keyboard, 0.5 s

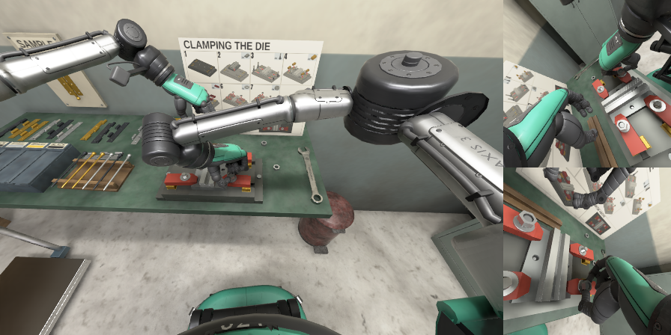R -42 358 264, 26 96 -14, 52 -1 85, 6, tips 17 32 106, 19 62 108, 6 44 65, -10 42 58, -22 41 53. L -145 294 402, 0 100 1, -100 0 3, 31, tips 15 -23 125, 24 -69 125, 7 -69 125, -10 -40 66, -21 -39 59. Base. Camera 428, 1 76 65, 100 -1 0

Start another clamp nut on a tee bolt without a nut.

R> x1 thumb 0 -2 1 index -1 5 2 L> z14 thumb 0 7 1 index 0 -7 0 middle 0 -8 0
